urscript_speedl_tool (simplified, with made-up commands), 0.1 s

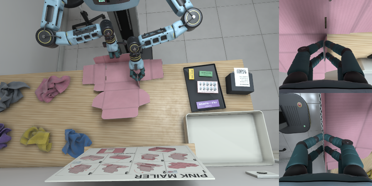R -235 933 515, 0 98 -21, 3 -21 -98, 0, tips 19 -10 129, 19 2 127, -19 3 127, -19 -9 130. L -89 921 361, 2 89 -45, 100 0 4, 0, tips 19 4 129, 19 -8 131, -19 -7 130, -19 5 130. Base. Camera 1793, -8 96 27, 100 9 0

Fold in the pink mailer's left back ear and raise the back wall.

right: speedl(in_tool([0.000, 0.000, 0.000, 0.00, 0.00, 0.00]), a=5)
right: rq_move(254)
right: set_thumb([0.000, 0.000, 0.000])
right: set_index([0.000, 0.000, 0.000])
right: set_middle([0.000, 0.000, 0.000])
right: set_ring([0.000, 0.000, 0.000])
left: speedl(in_tool([0.000, 0.000, 0.000, 0.00, 0.00, 0.00]), a=5)
left: rq_move(255)
left: set_thumb([0.000, 0.000, 0.000])
left: set_index([0.000, 0.000, 0.000])
left: set_middle([0.000, 0.000, 0.000])
left: set_ring([0.000, 0.000, 0.000])
set_base([0.000, 0.000, 0.00])
